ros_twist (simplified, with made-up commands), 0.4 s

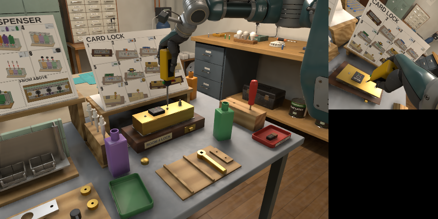R 612 61 1069, 0 7 -100, 100 7 1, 36, tips 15 20 124, 23 71 125, 7 71 126, -10 43 56, -22 42 51. Camera -84 472 1288, 78 -44 -44, -50 -87 -1

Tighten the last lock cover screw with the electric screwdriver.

twist: {linear: {x: 0.002, y: -0.001, z: -0.010}, angular: {x: 0.00, y: 0.00, z: 0.00}}
gripper: {position: 0.021}
thumb: {thumb_x: 0.004, thumb_y: 0.001, thumb_z: -0.002}
index: {index_x: 0.000, index_y: 0.000, index_z: 0.000}
middle: {middle_x: 0.000, middle_y: 0.000, middle_z: 0.000}
ring: {ring_x: 0.000, ring_y: 0.000, ring_z: 0.000}
little: {little_x: 0.000, little_y: 0.000, little_z: 0.000}
